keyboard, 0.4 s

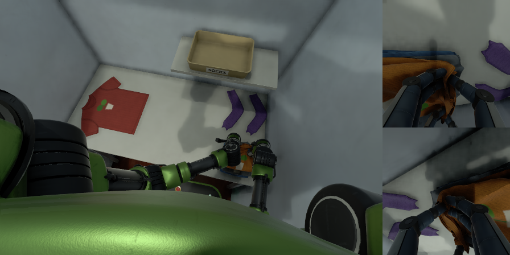R 330 891 253, -1 98 20, -53 17 -83, 0, tips 0 -7 143, 12 6 146, -12 7 146. L 221 892 278, 16 97 16, 25 -20 95, 1, tips 0 11 144, 12 -8 146, -12 -7 146. Base. Camera 967, 0 92 40, 100 0 0

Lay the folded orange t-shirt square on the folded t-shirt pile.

L> f1 x1
